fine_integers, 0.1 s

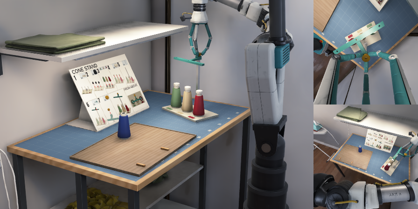R 492 -601 296, 0 1 -100, 7 -100 -1, 22, tips 0 -16 199, 16 7 199, -15 11 199. Camera -316 1637 772, 40 -87 -30, -91 -42 0
49233,-60075,29561,-31327,-1140,-22,2155,0,-1587,19865,1554,696,19916,-1520,1075,19945

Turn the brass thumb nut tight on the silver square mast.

49175,-60063,29605,-30025,9132,89,668,0,-970,19691,455,396,19516,-586,246,19634
